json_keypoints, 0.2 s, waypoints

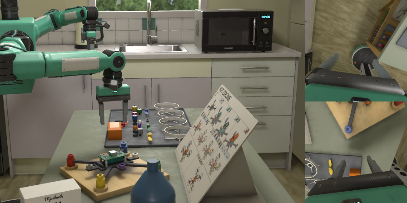R 395 -535 905, -1 0 -100, -100 -6 1, 68. L 417 276 1023, 0 0 -100, 0 -100 0, 110. Base. Camera 158 -2013 1341, 24 94 -24, 97 -25 -1
{"right": {"points": [395.3, -534.3, 1024.5, 438.4, -532.1, 904.2, 350.7, -537.0, 904.8]}, "left": {"points": [417.7, 276.3, 1143.3, 417.4, 211.3, 1023.3, 417.3, 341.3, 1023.3]}, "base": [0.0, 0.0, 0.000]}

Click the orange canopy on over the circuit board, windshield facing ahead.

{"right": {"points": [405.6, -483.2, 1017.3, 448.5, -484.1, 896.9, 360.7, -482.8, 897.6]}, "left": {"points": [417.6, 276.3, 1143.4, 417.3, 211.2, 1023.4, 417.2, 341.2, 1023.3]}, "base": [-0.1, 0.2, 0.000]}
